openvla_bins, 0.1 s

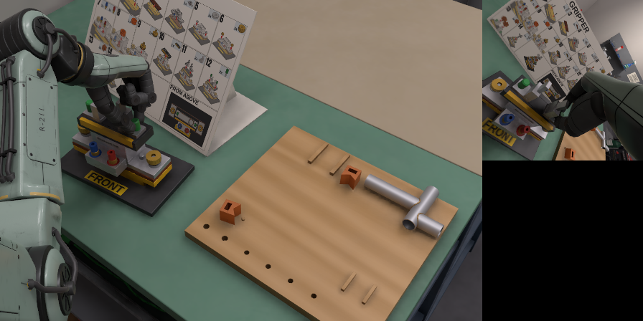R -188 -71 980, 24 75 62, 51 -64 57, 0, tips 19 43 148, 22 70 149, 9 54 76, -13 51 68. Base. Camera 819, -1 -69 -73

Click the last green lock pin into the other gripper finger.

128 129 129 128 128 128 0 128 128 128 128 128 128 128 128 128 128 128 128 128 128 128
